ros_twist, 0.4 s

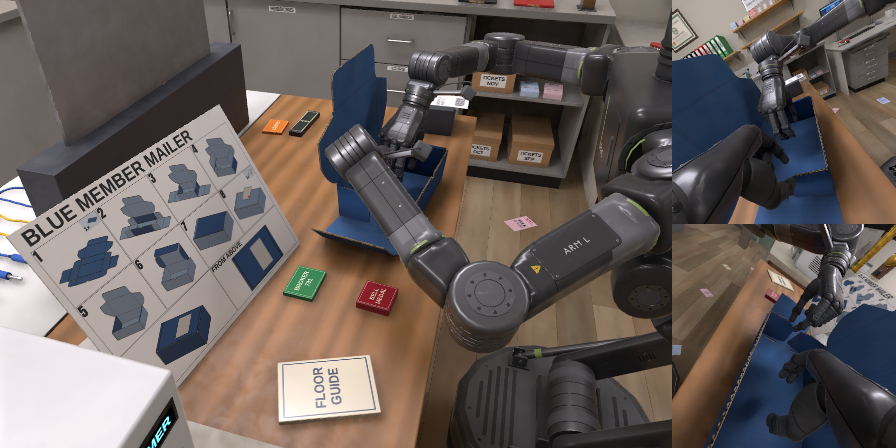R 466 -36 56, 0 2 -100, 30 96 2, 52, tips 15 14 124, 23 80 125, 6 80 125, -10 40 66, -21 39 60. L 472 111 89, -16 -26 -95, -22 95 -23, 10, tips 14 -29 124, 17 -67 126, 7 -43 70, -10 -41 61, -22 -39 56. Base. Camera 299 948 637, 25 -77 -59, -95 -31 0

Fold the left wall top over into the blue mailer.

right_twist: {linear: {x: -0.001, y: -0.001, z: -0.003}, angular: {x: 0.00, y: 0.00, z: 0.00}}
right_gripper: {position: 0.051}
right_thumb: {thumb_x: 0.000, thumb_y: 0.000, thumb_z: 0.000}
right_index: {index_x: 0.000, index_y: 0.000, index_z: 0.000}
right_middle: {middle_x: 0.000, middle_y: 0.000, middle_z: 0.000}
right_ring: {ring_x: 0.000, ring_y: 0.000, ring_z: 0.000}
right_little: {little_x: 0.000, little_y: 0.000, little_z: 0.000}
left_twist: {linear: {x: 0.032, y: 0.113, z: 0.136}, angular: {x: 0.04, y: -0.19, z: -0.26}}
left_gripper: {position: 0.012}
left_thumb: {thumb_x: 0.004, thumb_y: 0.002, thumb_z: 0.002}
left_index: {index_x: 0.000, index_y: 0.000, index_z: 0.000}
left_middle: {middle_x: 0.000, middle_y: -0.002, middle_z: 0.004}
left_ring: {ring_x: 0.000, ring_y: 0.000, ring_z: 0.003}
left_little: {little_x: 0.002, little_y: 0.001, little_z: 0.003}
cmd_vel: {linear: {x: 0.000, y: 0.000}, angular: {z: 0.000}}
